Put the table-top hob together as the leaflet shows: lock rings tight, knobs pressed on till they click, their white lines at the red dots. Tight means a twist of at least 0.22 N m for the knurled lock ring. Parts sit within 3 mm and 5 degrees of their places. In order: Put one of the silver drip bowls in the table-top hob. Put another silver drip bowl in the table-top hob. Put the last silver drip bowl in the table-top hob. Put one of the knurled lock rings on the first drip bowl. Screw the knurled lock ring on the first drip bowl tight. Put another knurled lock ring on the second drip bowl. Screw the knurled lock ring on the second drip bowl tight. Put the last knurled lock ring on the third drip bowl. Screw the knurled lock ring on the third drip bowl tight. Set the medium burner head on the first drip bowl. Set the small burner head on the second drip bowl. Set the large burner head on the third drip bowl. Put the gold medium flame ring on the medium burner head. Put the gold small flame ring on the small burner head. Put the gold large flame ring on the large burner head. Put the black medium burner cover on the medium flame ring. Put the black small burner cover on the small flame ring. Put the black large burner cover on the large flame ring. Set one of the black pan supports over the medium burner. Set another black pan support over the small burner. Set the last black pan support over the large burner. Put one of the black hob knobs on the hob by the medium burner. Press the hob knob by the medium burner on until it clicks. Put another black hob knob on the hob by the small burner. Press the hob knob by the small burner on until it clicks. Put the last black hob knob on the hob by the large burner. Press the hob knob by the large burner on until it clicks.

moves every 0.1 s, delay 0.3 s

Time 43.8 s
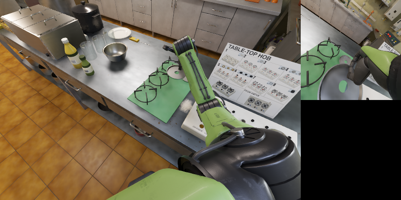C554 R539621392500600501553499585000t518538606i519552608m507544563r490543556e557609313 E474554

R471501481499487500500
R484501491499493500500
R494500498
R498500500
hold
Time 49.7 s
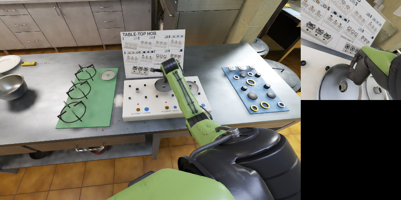C554 R522645392501600501521499598000t518538606i519552608m507545563r490543556e548619304 E474554

R500505500
R499505500
R499505500500499500500
R499506499
R499506499
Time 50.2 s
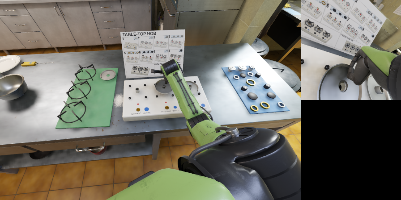C554 R523648392500600501522499598000t518538606i519552608m507545563r490543556e549619303 E474554

R499506500
R500505500500499500500
R500505500
R499505500
R499505500500499500500
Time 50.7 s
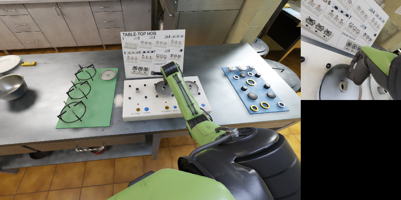C554 R523651392500600501521499598000t518539606i519552608m507545563r490543556e549620302 E474554

R499505500
R499505500
R499504500
hold
R500500500
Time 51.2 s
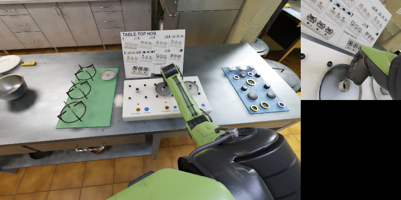C554 R523654392500600500519500598000t518539606i519552608m507545563r490543556e549620302 E474554

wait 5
Rt500510495i502489493
Rt500503499i501497498
Rt500499500i500501500
Rt500497500i500502500
Rt500496500i499504500
Rt500495501i499506500m500500501
Rt500493500i499509500m500499505r500498505
R500500499t500491501i499507500m500498507r500497506
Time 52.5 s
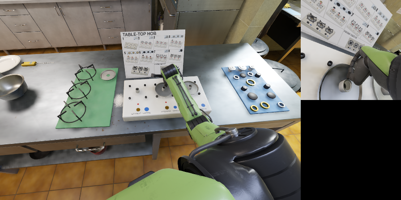C554 R523654393500600500519500598000t518536606i519553608m507545563r490543556e549620302 E474554

Rt500491501m500498508r500498508
Rt500491502m500500506
R500497497m500501504r500500504
R500486496500501500500t500493501
R500471496501503500500
